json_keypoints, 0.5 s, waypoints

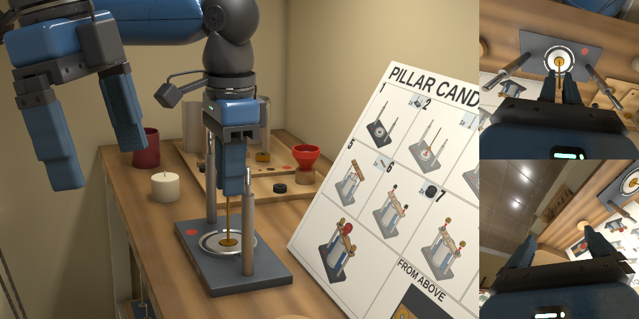R 342 -327 1082, 23 -10 -97, 49 87 3, 94. L 488 -89 958, 0 0 -100, -20 98 0, 18. Base. Camera 395 -861 1254, 13 94 -32, 99 -14 0
{"right": {"points": [315.2, -315.1, 1198.4, 314.5, -376.2, 1080.4, 370.4, -276.9, 1083.8]}, "left": {"points": [488.2, -89.1, 1078.1, 484.1, -70.8, 958.1, 491.6, -107.8, 958.1]}, "base": [0.0, 0.0, 0.000]}

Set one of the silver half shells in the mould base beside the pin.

{"right": {"points": [315.0, -316.1, 1198.0, 314.8, -376.6, 1079.7, 369.6, -276.6, 1083.5]}, "left": {"points": [488.2, -89.1, 1103.7, 484.0, -70.5, 983.8, 491.7, -107.5, 983.7]}, "base": [-0.4, -0.3, 0.000]}
